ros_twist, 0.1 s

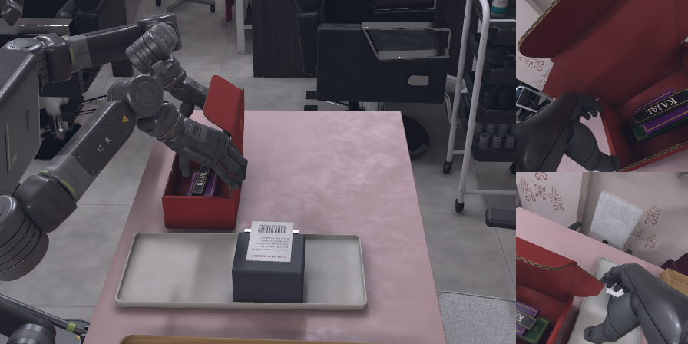R 524 -160 172, 1 30 -96, 100 -4 -1, 78, tips 15 0 124, 21 94 126, 4 94 125, -12 94 122, -27 94 107. L 471 105 89, 1 -1 -100, -100 -6 -1, 78, tips 14 1 124, 20 -93 126, 4 -92 125, -12 -94 122, -28 -95 107. Base. Camera 709 -1306 908, -7 84 -54, 100 7 -3

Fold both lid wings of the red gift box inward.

right_twist: {linear: {x: -0.050, y: 0.009, z: -0.052}, angular: {x: 0.00, y: 0.00, z: 0.00}}
right_gripper: {position: 0.079}
right_thumb: {thumb_x: 0.000, thumb_y: 0.000, thumb_z: 0.000}
right_index: {index_x: 0.000, index_y: 0.000, index_z: 0.000}
right_middle: {middle_x: 0.000, middle_y: 0.000, middle_z: 0.000}
right_ring: {ring_x: 0.000, ring_y: 0.000, ring_z: 0.000}
right_little: {little_x: 0.000, little_y: 0.000, little_z: 0.000}
left_twist: {linear: {x: 0.000, y: 0.000, z: 0.000}, angular: {x: 0.00, y: 0.00, z: 0.00}}
left_gripper: {position: 0.063}
left_thumb: {thumb_x: 0.000, thumb_y: 0.000, thumb_z: 0.000}
left_index: {index_x: 0.000, index_y: 0.000, index_z: 0.000}
left_middle: {middle_x: 0.000, middle_y: 0.000, middle_z: 0.000}
left_ring: {ring_x: 0.000, ring_y: 0.000, ring_z: 0.000}
left_little: {little_x: 0.000, little_y: 0.000, little_z: 0.000}
cmd_vel: {linear: {x: 0.000, y: 0.000}, angular: {z: 0.00}}
